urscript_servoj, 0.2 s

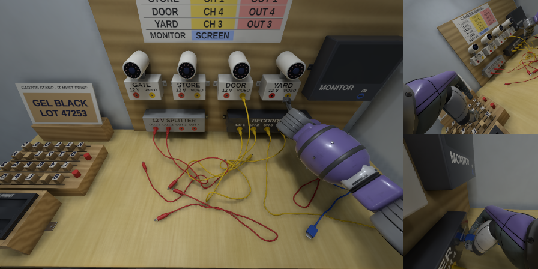R joints 73 35 -45 76 -1 -83 132, 674 -375 81, 63 -7 -77, -5 -100 5, 6, tips 14 35 123, 15 68 127, 6 45 63, -10 43 56. L joints -25 57 67 113 108 -55 -37, 381 460 222, 35 -14 -93, -86 35 -38, 17, tips 15 -24 124, 16 -69 125, 6 -43 74, -10 -40 66. Torso joints 408. Base. Head 0 43. Camera 177 0 514, 74 0 -68, 0 -100 0
servoj([1.2706, 0.6149, -0.7810, 1.3224, -0.0240, -1.4476, 2.3005]) # right
rq_move(238) # right
set_thumb([0.014, 0.035, 0.123]) # right
set_index([0.015, 0.068, 0.127]) # right
set_middle([0.006, 0.045, 0.063]) # right
set_ring([-0.010, 0.043, 0.056]) # right
servoj([-0.4338, 0.9888, 1.1753, 1.9682, 1.8770, -0.9669, -0.6467]) # left
rq_move(209) # left
set_thumb([0.015, -0.024, 0.124]) # left
set_index([0.016, -0.069, 0.125]) # left
set_middle([0.006, -0.043, 0.074]) # left
set_ring([-0.010, -0.040, 0.066]) # left
set_torso([0.408])
set_base([0.000, 0.000, 0.0000])
set_head([-0.0012, 0.7424])

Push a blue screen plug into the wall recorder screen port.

servoj([1.2710, 0.6147, -0.7813, 1.3216, -0.0239, -1.4460, 2.2998]) # right
rq_move(231) # right
set_thumb([0.014, 0.031, 0.123]) # right
set_index([0.014, 0.070, 0.127]) # right
set_middle([0.006, 0.045, 0.064]) # right
rq_move(210) # left
set_thumb([0.015, -0.025, 0.124]) # left
set_index([0.015, -0.069, 0.125]) # left
set_ring([-0.010, -0.040, 0.067]) # left
set_base([0.000, 0.000, -0.0002])
